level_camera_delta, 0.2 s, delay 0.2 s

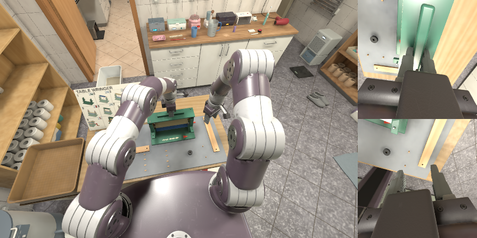R 172 681 459, 0 100 0, 77 0 63, 50. L -47 713 515, 0 100 0, -17 0 99, 18. Base. Camera 1812, 0 83 55, 100 0 0

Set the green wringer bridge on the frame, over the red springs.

R500500500 L500510499500500500483 B500500500
